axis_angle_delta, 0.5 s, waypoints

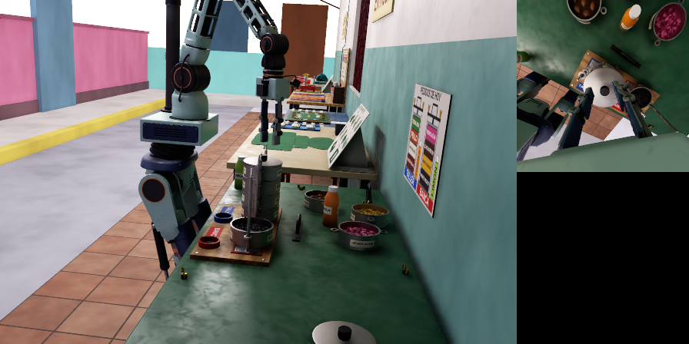R 345 -201 283, 1 0 -100, 73 -68 1, 45. Base. Camera 496 -1684 548, -12 96 -25, 99 14 5

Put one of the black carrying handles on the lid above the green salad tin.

position: 12.9 13.7 -5.1; rotation: 0.03 -0.06 1.00 13.9
base: 0.0 0.0 0.0
